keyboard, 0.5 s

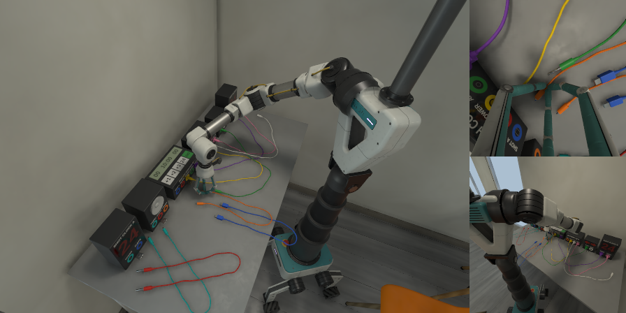R -105 1017 716, -5 100 0, 21 1 -98, 2, tips 0 -11 199, 4 4 199, -5 4 198. Base. Camera 1029, 3 73 68, 100 -4 0

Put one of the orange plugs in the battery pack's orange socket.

> a1 r14 z20 thumb 0 10 -5 index -13 -8 -8 middle 13 -7 -8
